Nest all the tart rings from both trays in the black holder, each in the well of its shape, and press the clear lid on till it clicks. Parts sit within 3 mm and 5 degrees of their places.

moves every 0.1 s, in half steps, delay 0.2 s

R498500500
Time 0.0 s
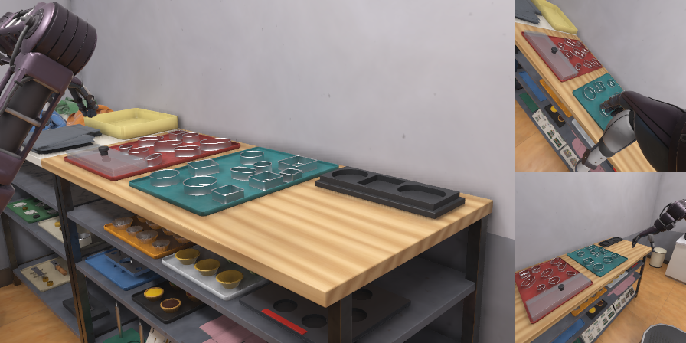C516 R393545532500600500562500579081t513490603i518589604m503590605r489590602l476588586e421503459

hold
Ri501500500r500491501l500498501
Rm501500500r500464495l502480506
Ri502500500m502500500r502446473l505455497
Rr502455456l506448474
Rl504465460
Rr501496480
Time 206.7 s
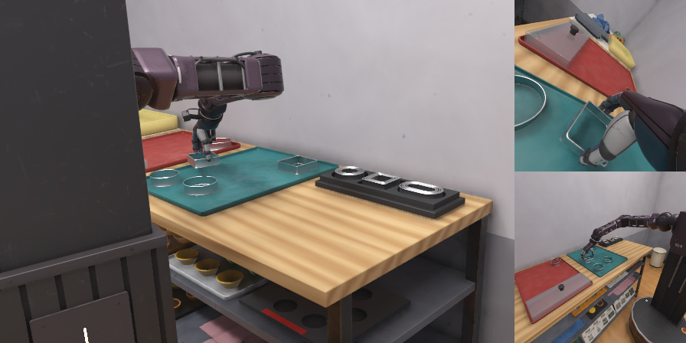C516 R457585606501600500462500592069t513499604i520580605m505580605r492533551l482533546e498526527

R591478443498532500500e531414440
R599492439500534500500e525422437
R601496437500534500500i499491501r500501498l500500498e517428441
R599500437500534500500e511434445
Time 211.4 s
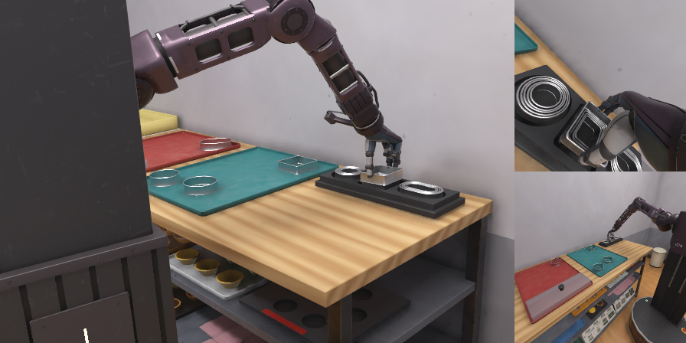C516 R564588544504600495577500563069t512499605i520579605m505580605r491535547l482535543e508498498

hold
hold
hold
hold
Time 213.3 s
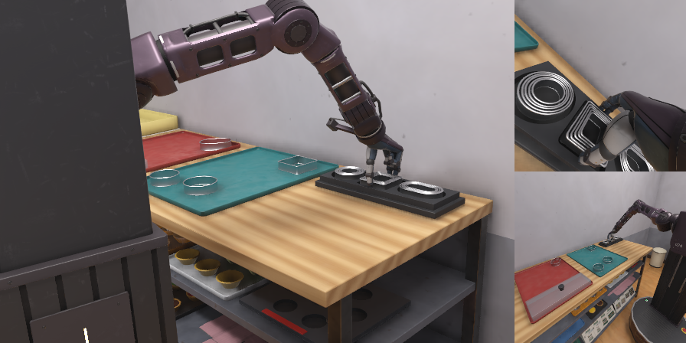C516 R564592543501600498578500563069t512499605i520579605m505580605r491535547l482535543e509502496

Rt501506500i500495500m500497500r500501500
R496500500t501500500i500500501m500499500r500500499
Rt500498500i500502500m500502500r500499500
R494494502t500496500i500505500m500505500r500499500
R494472502t500493499i500509498m500510500r500500501l500500501
R490448507t500493499i500508499r500500503l500499503
R472440531t500496499m500505500r500499506
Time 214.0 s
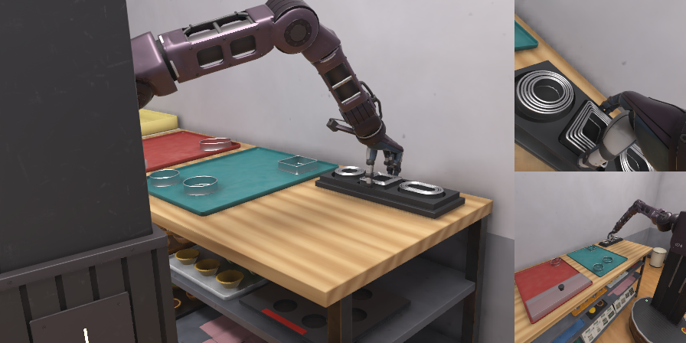C516 R564590543501600498578500563079t513494604i520585605m505585605r491534548l482535543e509501495

R451448559r500499505l501498504e476456537
R433470585l500500503e471464565
R423490596502500502500r500500502e474484567
R421500598r500500502l500500501
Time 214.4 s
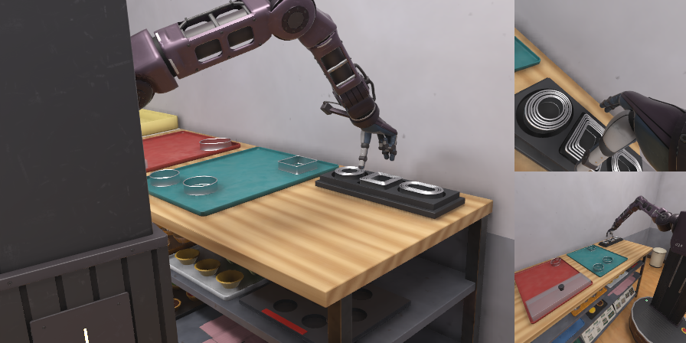C516 R557581553502600498578500563081t513489603i520590604m505590605r492534553l482533547e505493500

R421500598l500500501
R423498598
R423500598502500500500
R423500598l501500501
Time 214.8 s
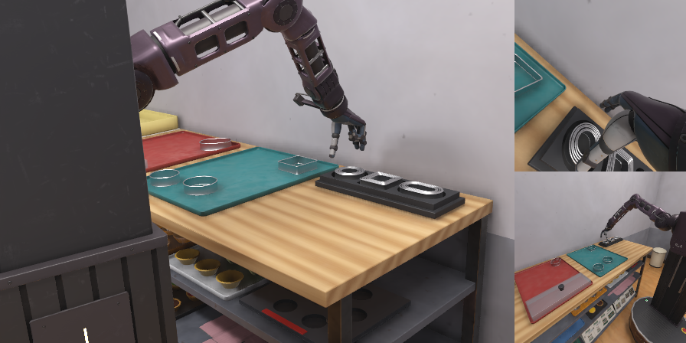C516 R544581570501600499578500563081t513490603i520589604m505590605r492533555l482533549e503494509

R423500600
R425500598502500500500
R427504592l500499501
R446522567
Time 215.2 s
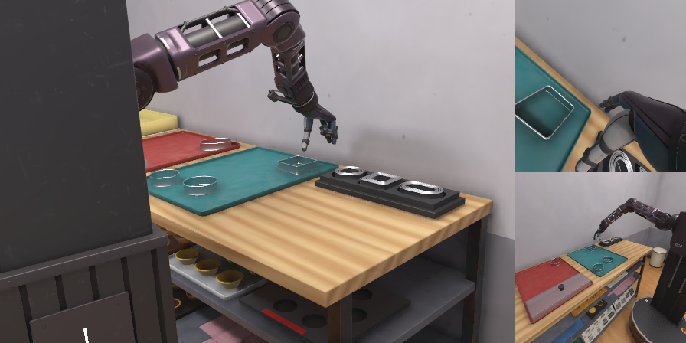C516 R529581589501600499578500562081t513490603i520589604m505590605r492534555l482534550e502504517

R468538540502500500500
R485534515
R494516504
hold
